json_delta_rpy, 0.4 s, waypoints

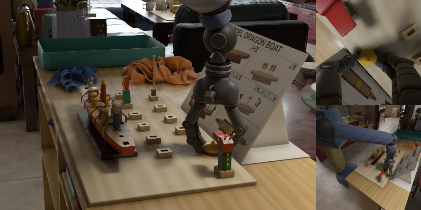R 871 -423 34, -1 0 -100, -48 88 1, 46, tips 0 -38 177, 15 31 178, -15 31 178. Camera 41 -1227 525, 60 73 -32, 78 -62 2

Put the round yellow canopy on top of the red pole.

{"arm": {"position": {"x": -0.7, "y": 1.1, "z": 5.6}, "rotation": {"roll": 0.4, "pitch": 0.3, "yaw": 0.1}, "grip": 0.19, "thumb": {"thumb_x": 0.0, "thumb_y": 9.8, "thumb_z": -1.9}, "index": {"index_x": 0.0, "index_y": -5.7, "index_z": -0.8}, "middle": {"middle_x": 0.0, "middle_y": -5.8, "middle_z": -1.1}}}
